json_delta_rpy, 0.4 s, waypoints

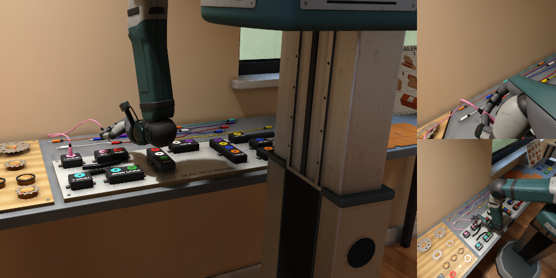R 281 -477 78, 80 -48 -36, -49 -87 4, 0, tips 18 37 105, 19 54 108, 7 45 63. Base. Camera 401 660 426, -34 -89 -31, -94 35 2

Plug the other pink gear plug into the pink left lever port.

{"arm": {"position": {"x": 17.7, "y": 14.5, "z": -9.1}, "rotation": {"roll": -0.7, "pitch": -6.7, "yaw": 1.3}, "thumb": {"thumb_x": 2.0, "thumb_y": 16.8, "thumb_z": -9.9}, "index": {"index_x": 4.0, "index_y": -16.0, "index_z": -11.9}, "middle": {"middle_x": 0.0, "middle_y": 0.1, "middle_z": 0.0}}}
